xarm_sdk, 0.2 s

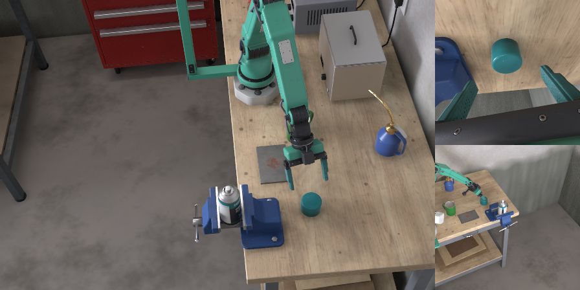R 495 110 105, 48 11 -87, -22 98 0, 98. Camera 1437 -114 1564, -61 -2 -80, 6 100 -7
arm.set_servo_cartesian([494.6, 109.8, 104.9, -179.9, 29.6, -167.4])
arm.set_gripper_position(759)

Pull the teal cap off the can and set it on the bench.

arm.set_servo_cartesian([483.6, 107.0, 126.9, -179.8, 29.4, -167.4])
